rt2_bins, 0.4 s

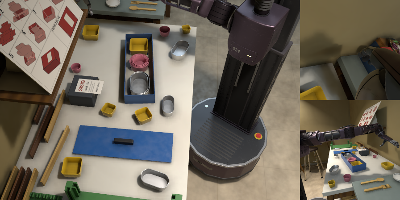R 301 -760 192, -1 -7 -100, -40 -91 7, 81, tips 13 -31 89, 17 110 90, 3 110 91, -10 111 88, -26 104 71. Base. Camera 1166 309 1196, -48 -37 -79, -62 79 0

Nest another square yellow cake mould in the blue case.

0 127 128 119 128 128 144 0 128 137 136 128 117 136 128 117 136 128 116 136 129 116 140 128 128 128
